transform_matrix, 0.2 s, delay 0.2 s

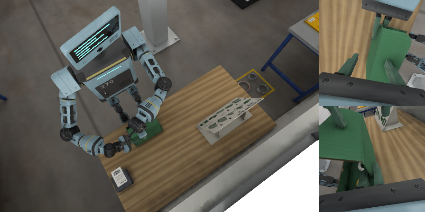R 467 -76 162, 2 88 -47, 100 -2 0, 9. L 476 -24 257, -2 0 -100, -100 2 2, 68. Base. Camera 823 -4 1435, -35 14 -93, 53 84 -7
right matrix: 0.011 1.000 0.019 0.467 0.473 -0.022 0.881 -0.076 0.881 -0.001 -0.473 0.162; gripper: 0.009
left matrix: -0.021 -1.000 -0.019 0.476 -1.000 0.021 -0.001 -0.024 0.001 0.019 -1.000 0.257; gripper: 0.068
base: 0.000 0.000 0.000

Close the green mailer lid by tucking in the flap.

right matrix: 0.021 1.000 0.021 0.468 0.473 -0.029 0.881 -0.077 0.881 -0.008 -0.473 0.163; gripper: 0.007
left matrix: -0.021 -1.000 -0.013 0.474 -1.000 0.021 -0.001 -0.023 0.001 0.013 -1.000 0.246
